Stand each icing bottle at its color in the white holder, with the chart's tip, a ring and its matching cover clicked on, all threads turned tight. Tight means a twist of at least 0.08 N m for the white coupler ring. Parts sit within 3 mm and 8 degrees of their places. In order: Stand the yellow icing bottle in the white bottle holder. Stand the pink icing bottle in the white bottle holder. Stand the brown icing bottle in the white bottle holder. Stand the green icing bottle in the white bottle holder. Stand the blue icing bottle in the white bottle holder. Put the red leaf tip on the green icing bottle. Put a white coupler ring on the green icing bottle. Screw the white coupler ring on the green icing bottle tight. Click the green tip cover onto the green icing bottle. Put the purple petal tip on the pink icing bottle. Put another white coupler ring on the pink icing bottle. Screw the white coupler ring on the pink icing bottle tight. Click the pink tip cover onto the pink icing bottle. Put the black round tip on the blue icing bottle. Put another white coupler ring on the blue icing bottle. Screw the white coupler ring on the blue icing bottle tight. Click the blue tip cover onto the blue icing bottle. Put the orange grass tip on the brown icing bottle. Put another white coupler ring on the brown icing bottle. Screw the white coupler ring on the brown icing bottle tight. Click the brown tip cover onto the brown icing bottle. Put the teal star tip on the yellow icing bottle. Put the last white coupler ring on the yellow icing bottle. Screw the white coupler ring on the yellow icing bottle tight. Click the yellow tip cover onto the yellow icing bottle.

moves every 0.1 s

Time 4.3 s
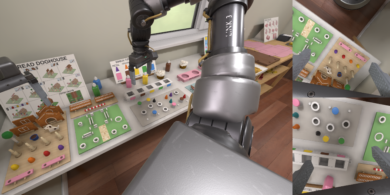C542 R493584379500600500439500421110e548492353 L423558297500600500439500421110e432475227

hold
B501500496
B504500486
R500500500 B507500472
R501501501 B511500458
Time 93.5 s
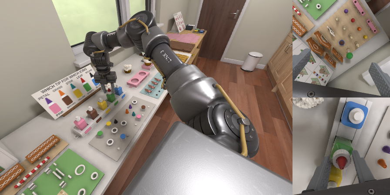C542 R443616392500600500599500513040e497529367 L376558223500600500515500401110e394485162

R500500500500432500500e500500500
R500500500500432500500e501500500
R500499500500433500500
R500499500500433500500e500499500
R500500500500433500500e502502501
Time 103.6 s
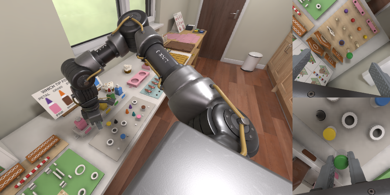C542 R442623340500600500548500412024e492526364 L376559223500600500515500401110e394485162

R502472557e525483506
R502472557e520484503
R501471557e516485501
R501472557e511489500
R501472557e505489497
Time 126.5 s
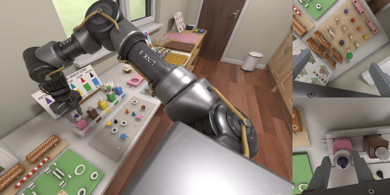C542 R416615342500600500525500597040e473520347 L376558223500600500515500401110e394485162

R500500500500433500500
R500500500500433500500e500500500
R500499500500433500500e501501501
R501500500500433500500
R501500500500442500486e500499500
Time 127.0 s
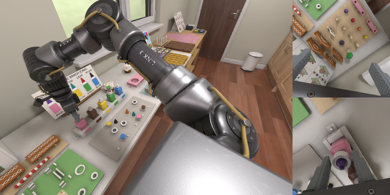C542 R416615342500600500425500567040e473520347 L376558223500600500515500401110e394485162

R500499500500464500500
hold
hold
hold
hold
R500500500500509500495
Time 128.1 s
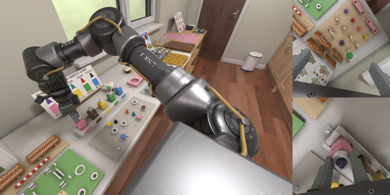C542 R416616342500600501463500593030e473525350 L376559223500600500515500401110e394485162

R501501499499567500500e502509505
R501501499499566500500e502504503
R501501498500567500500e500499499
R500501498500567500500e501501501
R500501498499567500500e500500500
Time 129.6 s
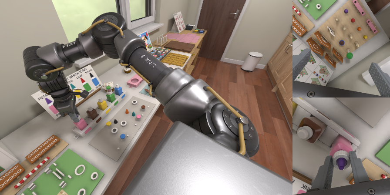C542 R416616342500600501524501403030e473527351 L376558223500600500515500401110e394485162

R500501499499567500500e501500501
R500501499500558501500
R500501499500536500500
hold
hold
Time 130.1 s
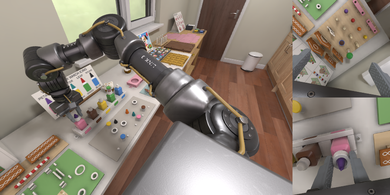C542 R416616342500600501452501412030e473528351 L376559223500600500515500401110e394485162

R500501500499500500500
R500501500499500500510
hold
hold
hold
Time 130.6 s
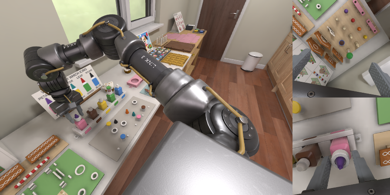C542 R416616342501600500452500413040e474529352 L376559223500600500515500401110e394485162

R500499500500498500500
R500499500500480500500
R500499500500457500500e500489495
R500500500500440500500
R500499500500434500500
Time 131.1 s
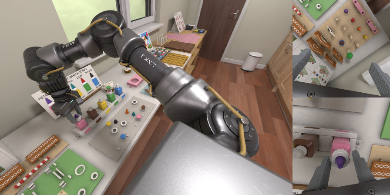C542 R416616342500600500494500400040e473525350 L376558223500600500515500401110e394485162

R500500499500433500500e500485493
R500500500499433500500
R500500500500433500500e500491495
R501500500500433500500e501499500
R501500500500433500500
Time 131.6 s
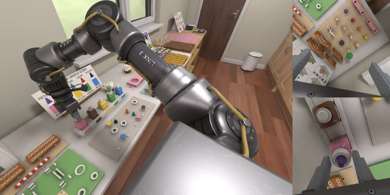C542 R416616342500600500586500449040e473521348 L376558223500600500515500401110e394485162

R500500501500434500500e501500501
R500500500500433500500
R500500499500433500500e500502501
R500500500500433500500
R500500500499433500500e501501501
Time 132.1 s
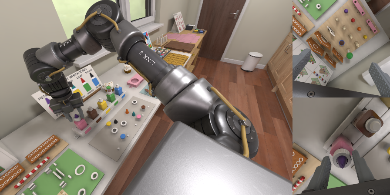C542 R416616342500600500585500553040e473521348 L376558223500600500515500401110e394485162

R500499501500433500500e501501501
R500499500500433500500
R500500500500434500500e500499500
R500500499500433500500e500501501
R500500500500433500500e501502502
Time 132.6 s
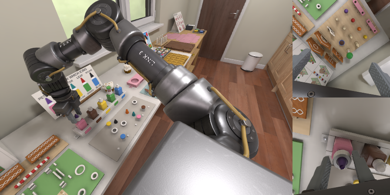C542 R416616342500600500492500600040e473521347 L376558223500600500515500401110e394485162

R500500500500432500500e501501501
R501500501500433500500e501500501
R501500500500435500485
R500500500500453500500e500498499
R500499499500476500500
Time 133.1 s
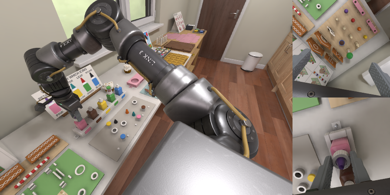C542 R416616342500600500411500545031e473520347 L376558223500600500515500401110e394485162

hold
R500499500499501500500
R500499500500520500500
R500500500500544500500
R500500500500561500500
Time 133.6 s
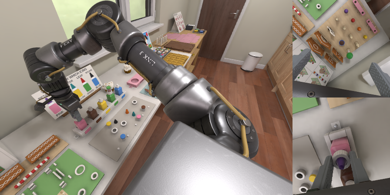C542 R416616342500600501420500561030e473522348 L376558223500600500515500401110e394485162

R500500500499566500500
R500500499500566500500
R500500499500567500500
R500500499500567500500e501505503
R500500499500567501500e501502502
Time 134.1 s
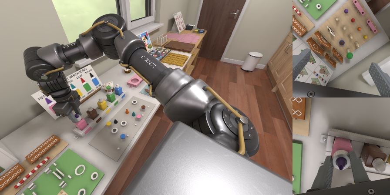C542 R416616342501600500517500599030e474528351 L376558223500600500515500401110e394485162

R500500499500566501500e500497499
R500500499500566500500
R500500499499567500500e500500500
R500500499499567500500e500500500
R500500499499567501500e501498500
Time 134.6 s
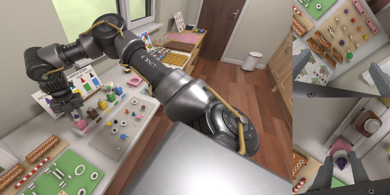C542 R416616342500600500591499541030e474528351 L376558223500600500515500401110e394485162

R500500498500567500500e500501500
R500500498500567500500e501501501
R499500499500567500500e500500500
R499500499500566500500e501501501
R500500499500567500500e501499500
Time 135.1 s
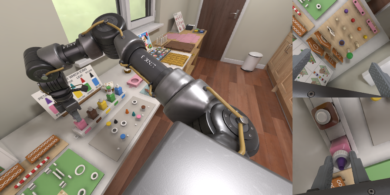C542 R416616342501600501572500430030e473528351 L376558223500600500515500401110e394485162

R500500499500568501500e501502502
R500500500499568501500e502500502
R500500500499567501500
R500500500499566500500e500500500
R500500499500547500500
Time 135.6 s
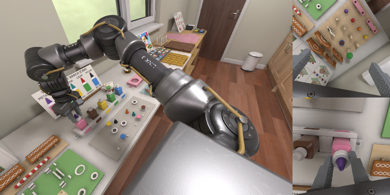C542 R416616342500600500471500404030e474529352 L376558223500600500515500401110e394485162

R500500499500524500500
hold
hold
hold
R500500500499500500510
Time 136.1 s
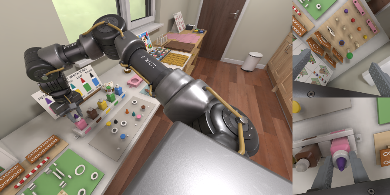C542 R416616342500600501451501413030e473529351 L376558223500600500515500401110e394485162

hold
hold
hold
R500499500500491500500
R500499500500468500500e500491496
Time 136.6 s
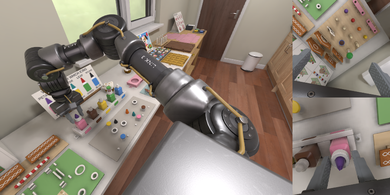C542 R416617342500600500454500411040e474529352 L376558223500600500515500401110e394485162

R500500500500447500500
R500500499500435500500
R500500499500433500500e499485492
R500499500500433500500
R500499501500433500500e500490495
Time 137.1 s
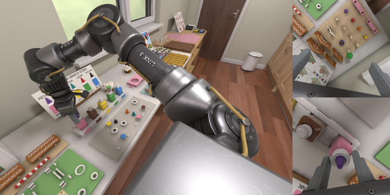C542 R416616342500600500548500412040e473522348 L376558223500600500515500401110e394485162

R501499500500433500500e501497499
R501500500500432500500
R500500500500432500500e500500500
R500500500500433500500e500501501
R500500500499434500500e500503502
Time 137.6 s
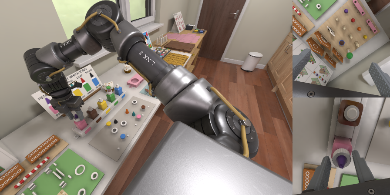C542 R416616342500600500600500492040e473521348 L376558223500600500515500401110e394485162

R500500500500434500500e500501501
R500500500500433500500
R500500500500432500500e501499500
R501500500500433500500e501501501
R500500500500433500500
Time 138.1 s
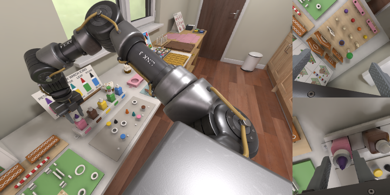C542 R416616342500600500553500585040e473521348 L376559223500600500515500401110e394485162

R500500500500433500500e500500500
R500500500500432500500
R500500500499432500500e501502502
R500499500500433500500e501502502
R500500500500433500500
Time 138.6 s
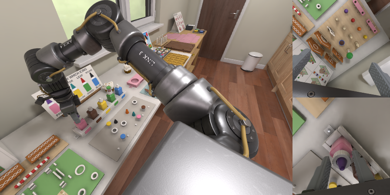C542 R416616342500600500440500580040e473521348 L376558223500600500515500401110e394485162

R500500500500433500500e500500500
R500500500500432500500
R500499500500442500485
R500499500500464500500
hold
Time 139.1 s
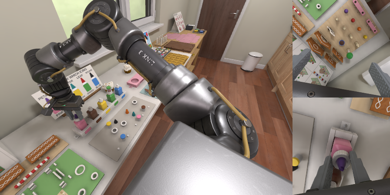C542 R416616342500600500400500501032e473519346 L376559223500600500515500401110e394485162

hold
R500500500500508500500
R500500500500529500494
R501500500500549500500
R500500500500560500500
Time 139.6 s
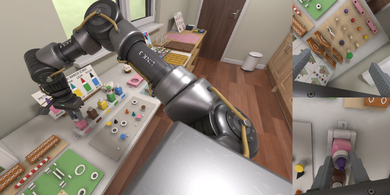C542 R416616342500600500404500527031e473521348 L376559223500600500515500401110e394485162

R500500500500561500500
R500500500500562500500
R501500499500562500500
R501500499500562500500
R501500499499562500500e501506503
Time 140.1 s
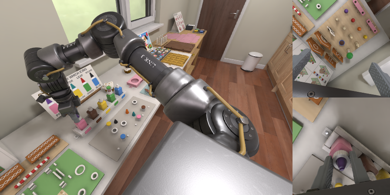C542 R416617342500600501471499596031e473528351 L376559223500600500515500401110e394485162

R500500499499562500500
R500500499500563500500e500498499
R500500499500563500500
R500500499500562500500e500497499
R500500499500562500500
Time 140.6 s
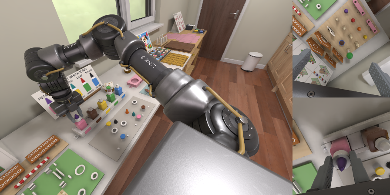C542 R416617342501600500567499575031e473529351 L376558223500600500515500401110e394485162

R499500499500561501500e501498500
R499500499500562501500
R499500500499562501500e501497500
R500500500499562500500
R500500500500563500500e501498500
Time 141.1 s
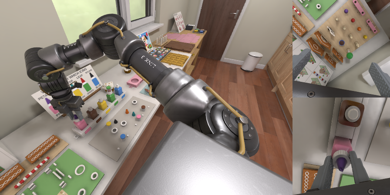C542 R416617342500600500599500483031e473528351 L376558223500600500515500401110e394485162

R500500499500562500500e500502501
R500500500500558500500e500497499
R500500500500551500500
R500500500500544500500e500501500
R500500499500539500500e500498499
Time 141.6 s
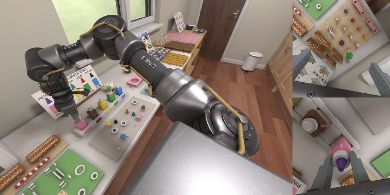C542 R416617342500600500549500413031e474529352 L376559223500600500515500401110e394485162

R500500499500538500500
R500500499500539500500e500500500
R500500499500534500500
R501500499499521500500
R501500499e500499500
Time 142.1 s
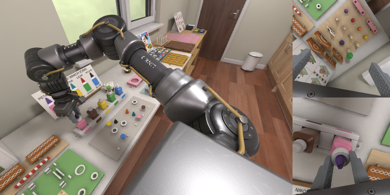C542 R416617342500600501499501400031e474529352 L376558223500600500515500401110e394485162

hold
R502500499500501499500
hold
hold
R502500499500499500500
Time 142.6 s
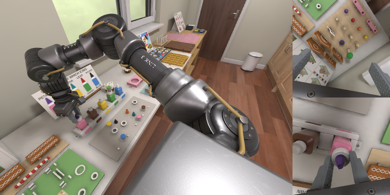C542 R416617342500600500496500400031e474528351 L376559223500600500515500401110e394485162

R502500499500497500500
R502500499500496500500
R501500499499495499510
hold
R500500500
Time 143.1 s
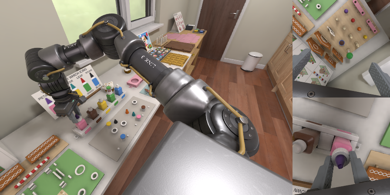C542 R416617342500600500502500400034e473528351 L376559223500600500515500401110e394485162

R500500500500500500500
R500498500
R500490500
R501478500
R503463501500497500500e508470493
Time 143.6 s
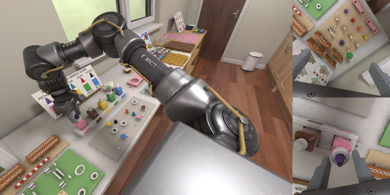C542 R416615342500600500502500400041e474526351 L376559223500600500515500401110e394485162

R508455502500493500493e514461492
R526466505500487500500e528466505
R546487509500484500500e542482523
R560509514500483500500e550496533
R563519516500484500500
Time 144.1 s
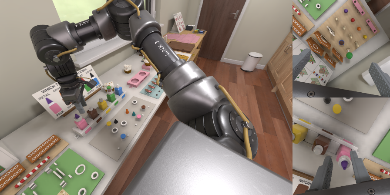C542 R427602344500600500518500402034e489514357 L376559223500600500515500401110e394485163

R563523515500485499500
R562523513500485499500
R562523512500485499500
R562523513500486500500e553513522
R563523514500486500500e555514519
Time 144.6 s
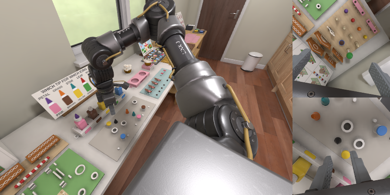C542 R457612351500600500543500409034e513520370 L376558223500600500515500401110e394485162

R562523514499486500500e557516516
R558522512499486499500
R551519510500487499500
R538517508501490499500
R523514505500494500500
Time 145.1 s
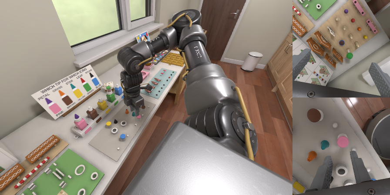C542 R484623356500600500562500421034e537528375 L376558223500600500515500401110e394485162

R510509502500497500500e511512503
hold
R500500500
hold
hold
